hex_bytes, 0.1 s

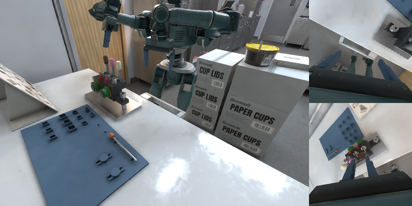R -241 207 820, -18 89 -42, -45 31 84, 30. L 23 264 686, 0 100 0, -89 0 46, 110. Base. Camera 498, 1 56 83, 100 -2 0

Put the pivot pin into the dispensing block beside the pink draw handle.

80D7FA80E8027EF846BAD800800800800800800000800800800
